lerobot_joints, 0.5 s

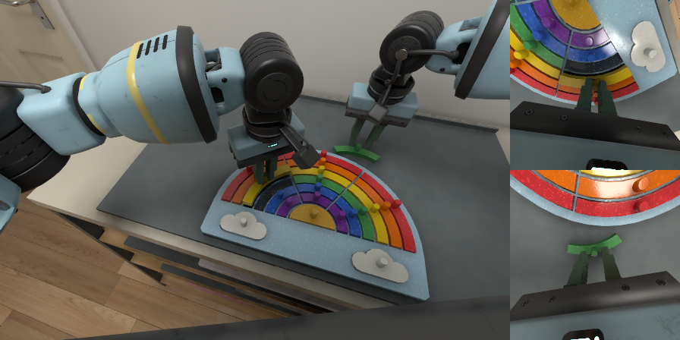R joints 135 46 -113 97 -80 78 70, 539 -271 50, 0 0 -100, 38 92 0, 24. L joints 114 6 -83 92 86 -96 -77, 456 -47 61, 0 -1 -100, -30 95 -1, 11. Torso joints 386. Base. Head -5 53. Camera 196 -6 421, 60 -5 -79, -9 -100 0
{"right_j1.pos": 134.9, "right_j2.pos": 46.0, "right_j3.pos": -112.9, "right_j4.pos": 96.5, "right_j5.pos": -79.9, "right_j6.pos": 77.9, "right_j7.pos": 69.7, "right_grip.pos": 22, "left_j1.pos": 114.4, "left_j2.pos": 6.0, "left_j3.pos": -83.2, "left_j4.pos": 91.9, "left_j5.pos": 85.9, "left_j6.pos": -96.0, "left_j7.pos": -76.9, "left_grip.pos": 10, "t1.pos": 386.2, "forward.pos": 0.0, "left.pos": 0.0, "turn_left.pos": 0.0, "pan.pos": -4.9, "tilt.pos": 52.6}

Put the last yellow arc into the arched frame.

{"right_j1.pos": 133.3, "right_j2.pos": 46.0, "right_j3.pos": -113.3, "right_j4.pos": 96.8, "right_j5.pos": -81.5, "right_j6.pos": 76.1, "right_j7.pos": 70.2, "right_grip.pos": 0, "left_j1.pos": 113.1, "left_j2.pos": 6.2, "left_j3.pos": -84.1, "left_j4.pos": 92.0, "left_j5.pos": 84.7, "left_j6.pos": -94.9, "left_j7.pos": -76.9, "left_grip.pos": 24, "t1.pos": 386.3, "forward.pos": 0.0, "left.pos": 0.0, "turn_left.pos": 0.0, "pan.pos": -4.9, "tilt.pos": 52.6}
